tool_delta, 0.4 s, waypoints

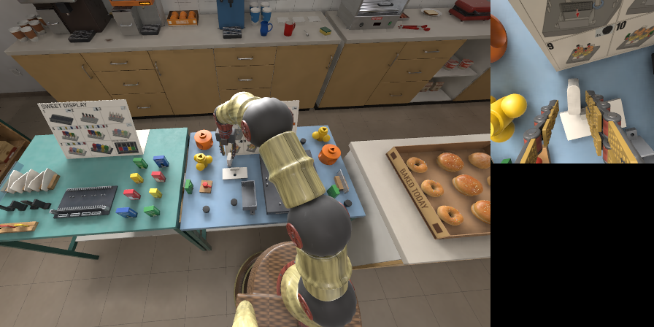R -89 831 592, 0 100 1, 99 0 -15, 42. Base. Camera 933, 0 85 53, 100 0 0

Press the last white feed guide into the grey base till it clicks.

R501503542501500501500 B500500500
